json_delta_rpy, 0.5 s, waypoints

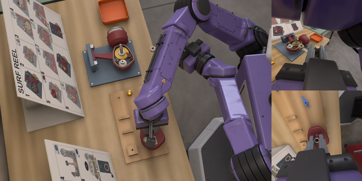R 441 27 66, 0 -1 -100, -100 -8 0, 16. L 351 -231 147, 63 -75 -17, -77 -64 0, 16. Base. Camera 491 477 1321, -1 -42 -91, -100 8 -3

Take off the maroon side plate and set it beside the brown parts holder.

{"right": {"position": {"x": -0.6, "y": 3.0, "z": -20.5}, "rotation": {"roll": 0.5, "pitch": -0.1, "yaw": 0.1}, "grip": 0.00}, "left": {"position": {"x": -0.1, "y": -0.7, "z": -0.1}, "grip": 0.00}, "base": {"forward": 0.1, "left": 0.0, "turn_left": 0.0}}
